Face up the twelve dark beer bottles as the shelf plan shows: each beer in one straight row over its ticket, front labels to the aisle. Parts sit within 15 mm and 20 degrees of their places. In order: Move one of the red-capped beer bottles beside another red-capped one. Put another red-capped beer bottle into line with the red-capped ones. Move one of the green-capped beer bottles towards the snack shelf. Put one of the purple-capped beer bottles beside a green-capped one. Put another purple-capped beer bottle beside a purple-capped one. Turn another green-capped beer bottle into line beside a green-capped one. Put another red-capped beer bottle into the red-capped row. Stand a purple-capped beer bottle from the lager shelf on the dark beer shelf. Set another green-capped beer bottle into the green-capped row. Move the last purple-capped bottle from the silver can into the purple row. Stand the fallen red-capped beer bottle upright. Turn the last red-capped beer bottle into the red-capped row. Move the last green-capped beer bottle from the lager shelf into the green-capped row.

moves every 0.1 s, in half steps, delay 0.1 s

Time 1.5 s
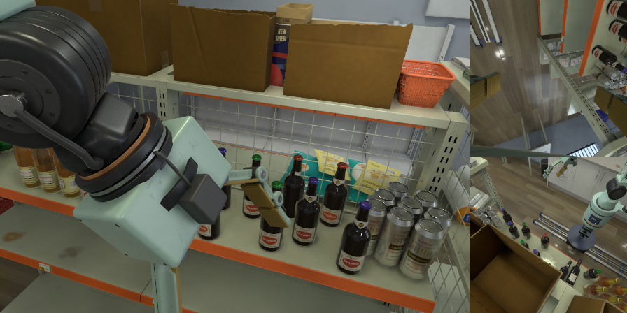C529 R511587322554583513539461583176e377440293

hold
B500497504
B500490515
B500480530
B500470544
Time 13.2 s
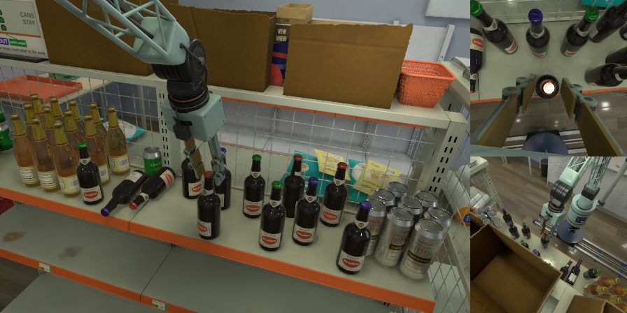C529 R487619440516595527587500450052e434482322

R500508500500500500460
R500502500500500500460
R500500500500500500470
hold
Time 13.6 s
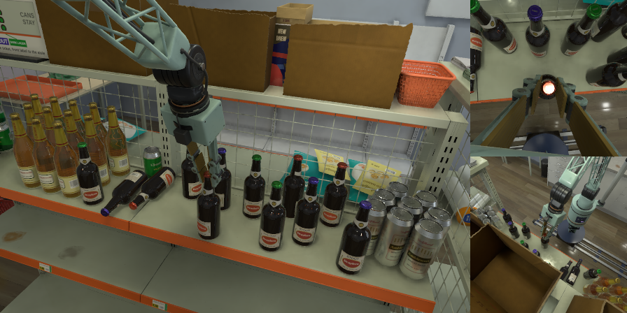C529 R487621440516595527587500450028e434482323

hold
hold
hold
R491490508
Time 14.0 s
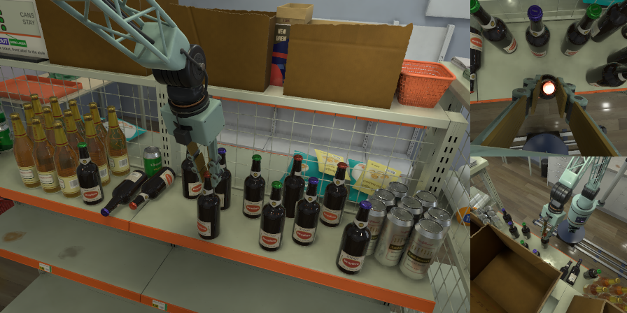C529 R487621440516595527587500450028e434482323

R480480517
R466474527500496500500
R456472532500492500500
R446478544502486501500
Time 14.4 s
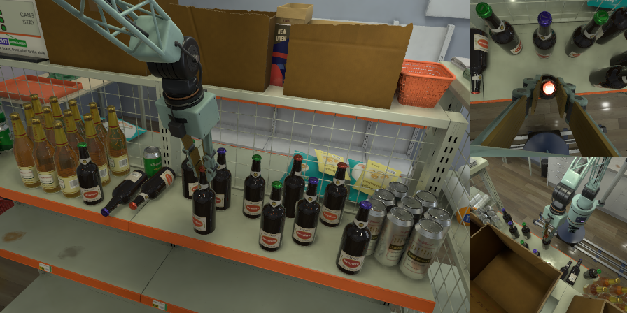C529 R482618444515595526587499451028e433482324

R436484551502480501500
R424490562502474501500
R416494568502470501500
R418496567504468501500
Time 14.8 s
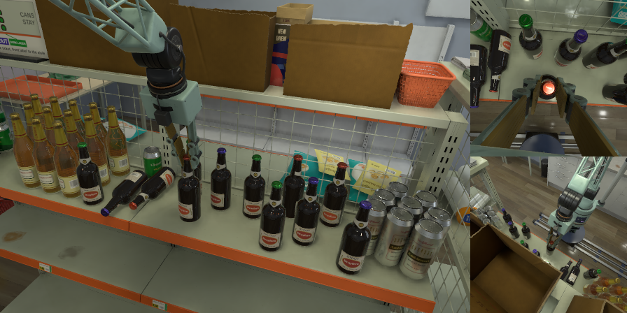C529 R469616455512595527593499464028e430483329

R427498559503468503500
R441498547503472503500
R453502538503476503500
R464504528504482501500
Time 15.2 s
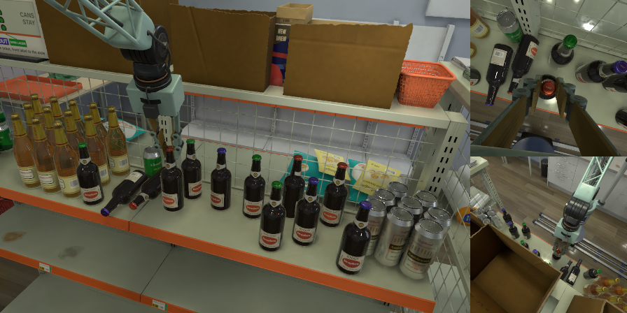C529 R454616468504595530599500486028e427486338

R475504519502488501500
R486502510
hold
R501494498502498501500
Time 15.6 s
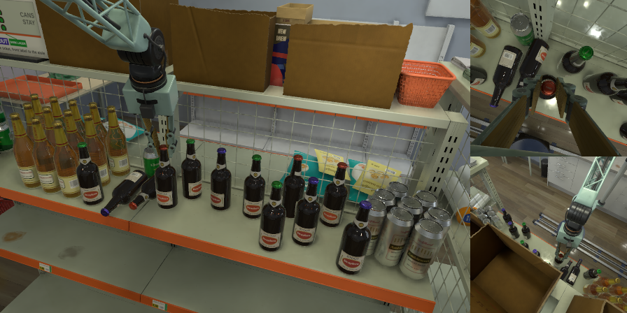C529 R450618471503595530600500492028e427487340

hold
R501496498
hold
hold
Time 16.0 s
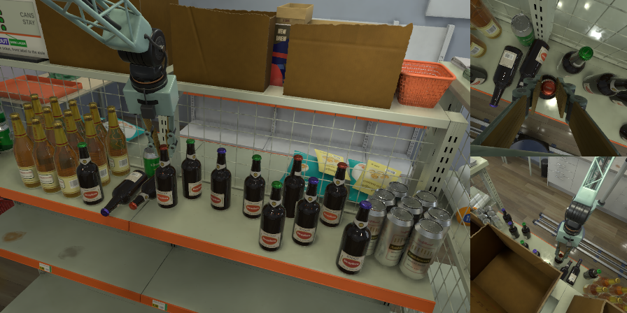C529 R451618471502595531600500492028e427487340

R501500498
R501506498
R501510498
R498508499
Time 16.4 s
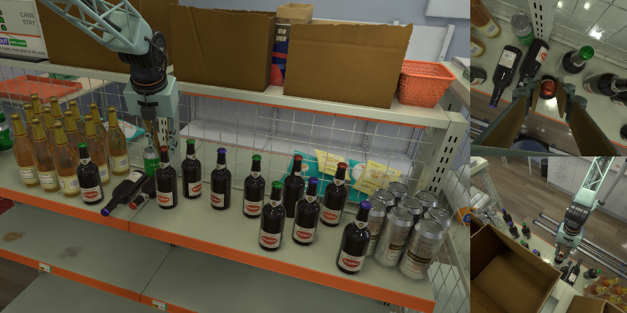C529 R451619471502595532600500492028e427487340

R498504499
R500508500500500500523
hold
hold
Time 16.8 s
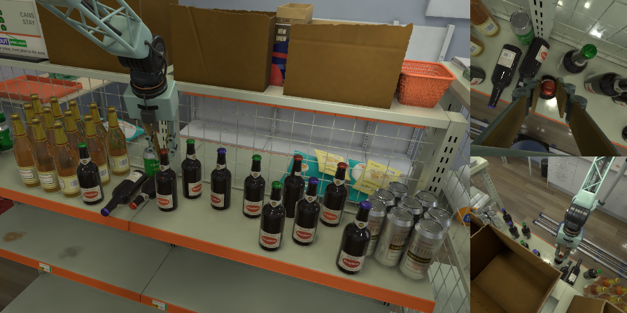C529 R451621471502595531600500492028e427488341

hold
hold
hold
hold
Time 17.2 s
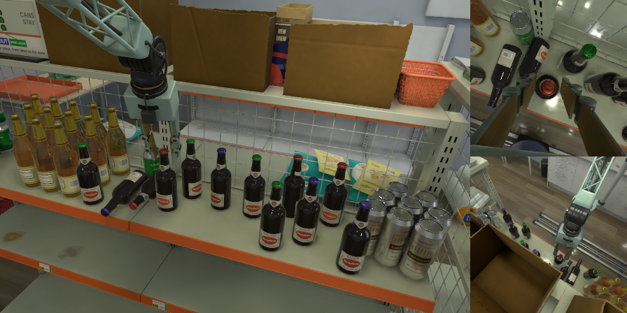C529 R451621471502595531600500492052e427488341

hold
R500484500
R500468500
R500448500
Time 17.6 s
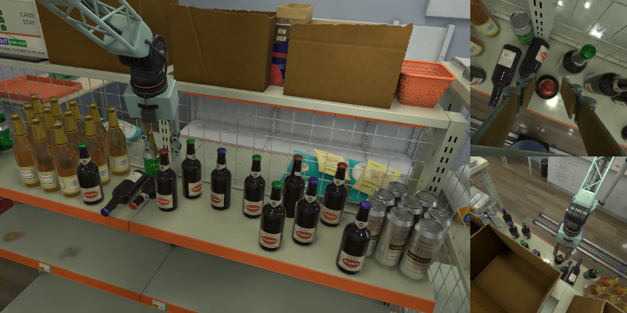C529 R451619471502595531600500492052e427488341

R502444501500498500500
R515450500
R532462499500496500500
R552476500500494500500
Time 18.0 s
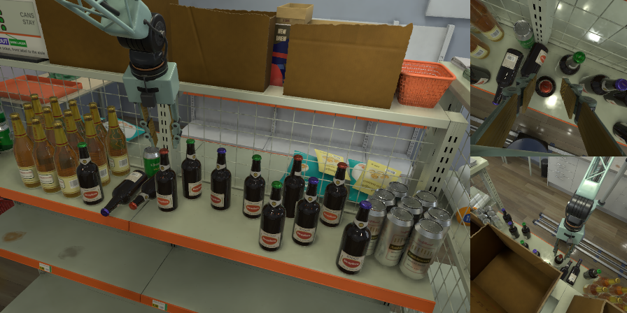C529 R452609471502595532600500493052e427486337

R570482499502494501500
R589490498502494501500
R603496499502494501500
R611498499503494499500
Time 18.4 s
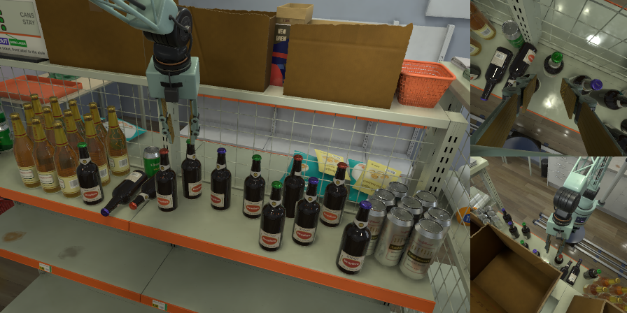C529 R470605470500595533600501499052e435487337

R611500499503494499500
R609498499503494499500
R609502499503496499500
R609502499503496497500
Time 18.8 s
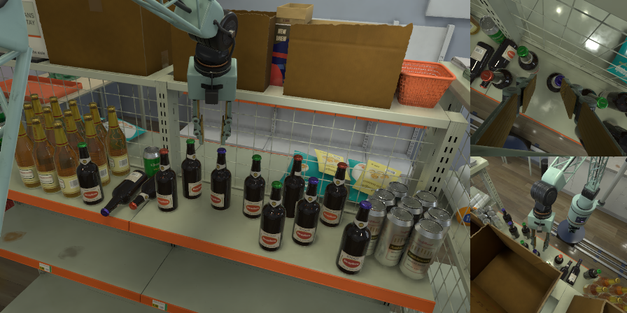C529 R493605470497594534600502504052e446490340

R611500499503494497500
R611500499503494497500
R611502499503496499500
R609500499503496497500
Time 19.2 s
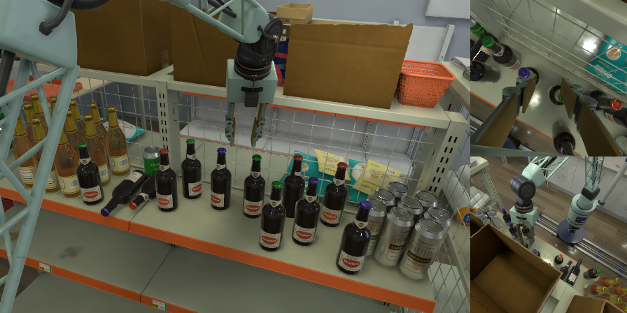C529 R513605469496594535600501508052e454493343

R611500499503494497500
R609502499503494497500
R609502499503496499500
R595504498503496499500
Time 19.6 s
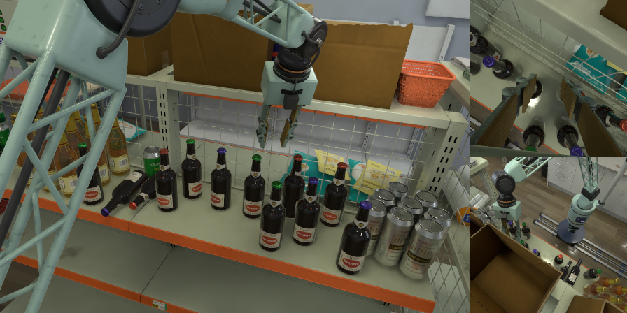C529 R539605468494593536599501513052e471502347

R580506500
R559508500503498497500
R542508501
R523506501
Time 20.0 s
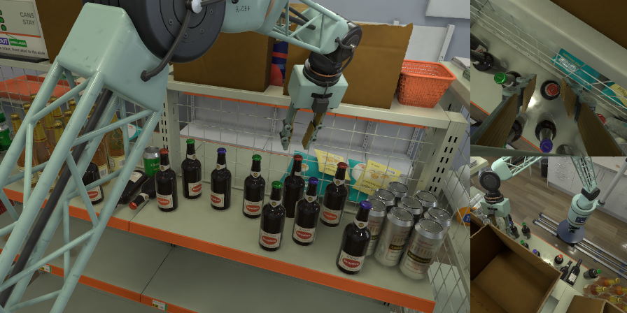C529 R552606468493593537599501515052e480507350

R506502500
R500500500501500498500
R498498499
R499504502
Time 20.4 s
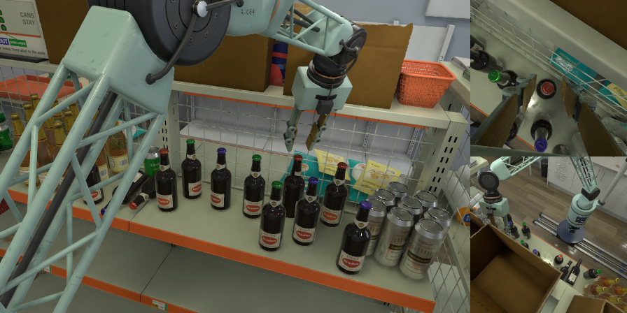C529 R553606468494593537599500515052e480507350

R499522502
R499540502
R499554502
R499554502
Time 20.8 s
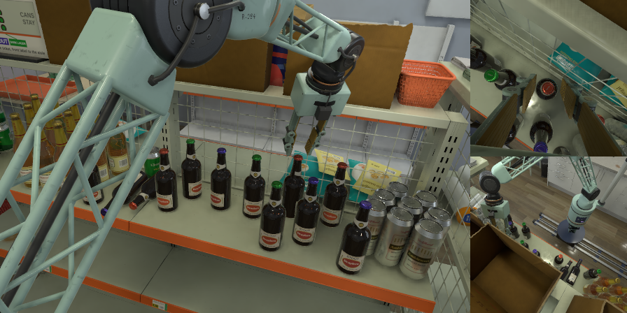C529 R553612468494593537599500515052e481508351

R500544500
R500530500500500500460
R501516498500500500460
R502510501500500500460
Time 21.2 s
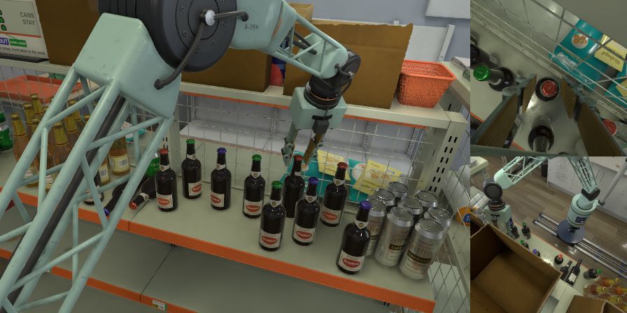C529 R553620468494593537599500515050e482509352

R500504500501500498460
R500500500501500498468
hold
hold
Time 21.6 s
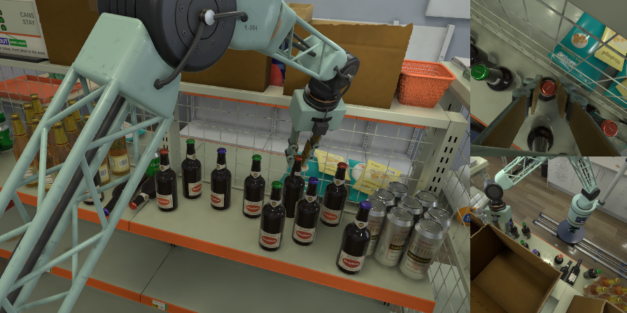C529 R553621468494593537599500515029e482509352

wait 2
R500490500
R500476500
R500448500500504500500
R499424497500508500500
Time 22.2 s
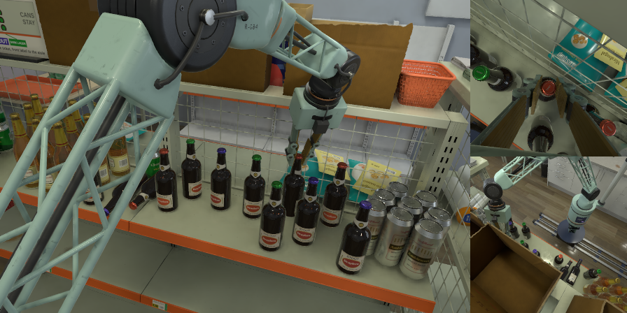C529 R553617468495593537599500514029e481509352

R493398489500512500500
R488388479503516499500
R477390468503520499500
R466402460503524499500
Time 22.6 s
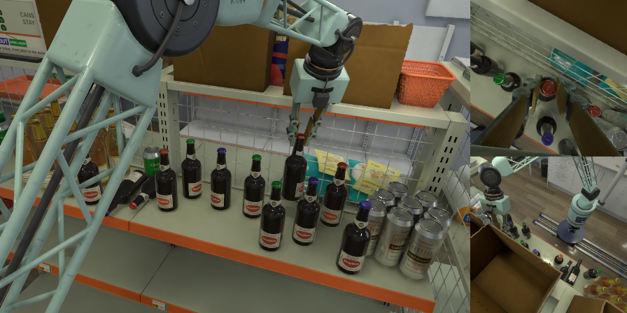C529 R551599465498593537600500505029e477504348

R451420455500524500500
R438432449499524502500
R424448447497524501500
R410462447497524501500
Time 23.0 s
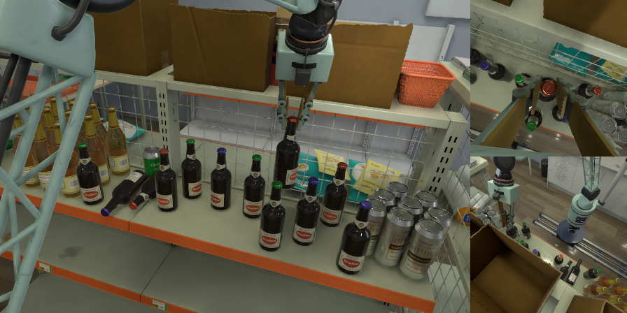C529 R538583455506592538599499485029e459490332

R401476454497524501500
R394486463497524503500
R392492477496524505500
R390494484496524505500
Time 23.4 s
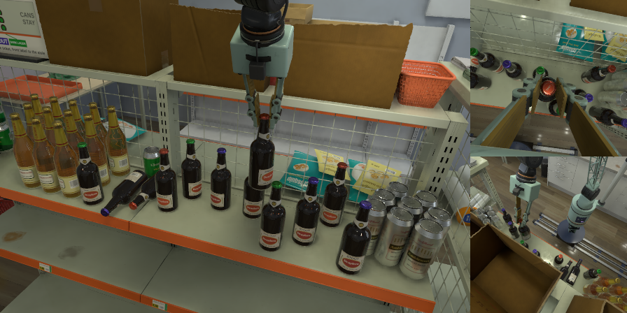C529 R517580448514592536595499467029e442482319

R387496492497524503500
R385494498499524504500
R384496503501524504500
R385496506500524506500
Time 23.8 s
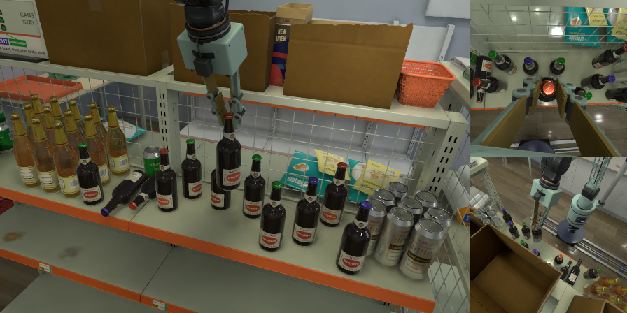C529 R497580447520592533588498452029e433479314

R386496508499522504500
R386496510499522504500
R386498510501524504500
R386498508501524504500
